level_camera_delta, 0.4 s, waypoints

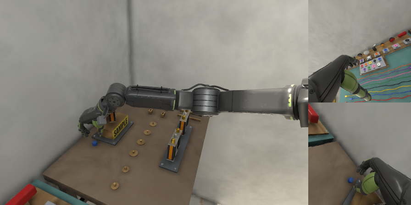R -228 482 539, -4 99 12, -99 -5 11, 33, tips 15 23 125, 24 71 125, 6 71 125, -10 40 66, -21 39 60. L -136 166 -166, 0 100 0, 99 0 -14, 96, tips 15 12 123, 21 -106 124, 4 -106 125, -13 -107 122, -28 -104 102. Base. Camera 547, 2 52 85, 100 -3 0

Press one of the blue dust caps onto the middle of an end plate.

R496522503501500501501t500499500i500500500m500500501r500500500l500500500 L501500500 B500500500
